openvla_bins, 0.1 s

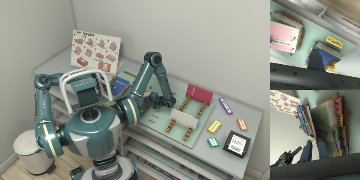R 59 66 1573, -77 -4 64, 34 82 46, 17. L -165 20 1552, 31 47 83, -90 -12 41, 0. Base. Camera 1233, 1 -72 -69

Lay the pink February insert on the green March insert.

132 132 127 126 130 125 51 128 128 128 128 128 128 0 128 128 128
